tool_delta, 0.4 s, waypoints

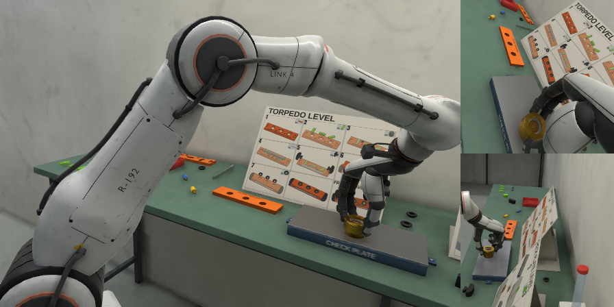R 314 339 668, 1 100 0, -21 0 98, 44, tips 21 33 177, 34 99 178, 8 98 178, -14 58 83, -30 58 75. Base. Camera 1205, 1 28 96, 100 -5 0

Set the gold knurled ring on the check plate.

R500499497499501443486t502523494i499487497m501490496r499503497l500501498 B500500500
